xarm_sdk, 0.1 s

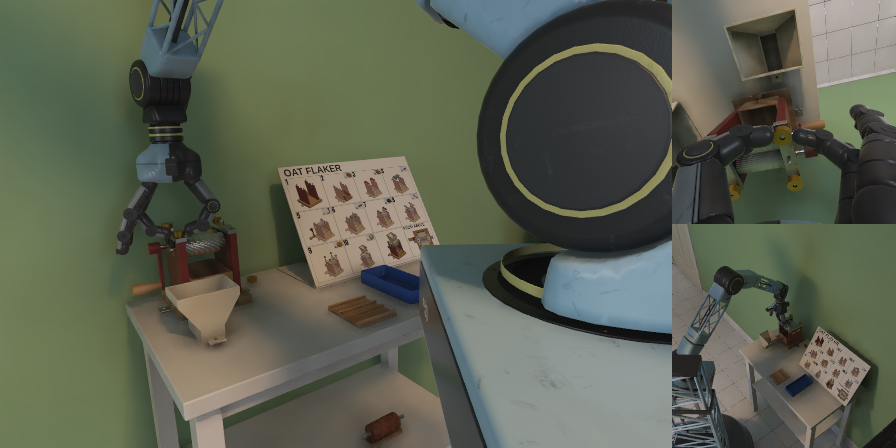R 597 -489 964, 0 0 -100, 91 41 0, 22, tips 0 -25 157, 30 95 176, 0 20 160, -30 95 176. Base. Camera 216 295 1155, 9 -97 -22, -100 -9 -4
arm.set_servo_cartesian([596.8, -488.6, 963.9, 179.9, 0.0, 114.2])
arm.set_gripper_position(121)
arm.move_thumb(0.0, -24.8, 157.1)
arm.move_index(30.3, 94.6, 176.1)
arm.move_middle(0.0, 20.3, 159.9)
arm.move_ring(-30.3, 94.7, 176.2)
base.move(0.0, 0.0, 0.0)

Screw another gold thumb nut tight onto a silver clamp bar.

arm.set_servo_cartesian([596.4, -489.6, 963.7, 179.9, 0.0, 137.7])
arm.set_gripper_position(177)
arm.move_thumb(0.0, -29.8, 157.1)
arm.move_index(30.3, 111.6, 167.1)
arm.move_middle(0.0, 26.3, 159.9)
arm.move_ring(-30.3, 111.7, 167.2)
base.move(-0.1, 0.0, 0.0)
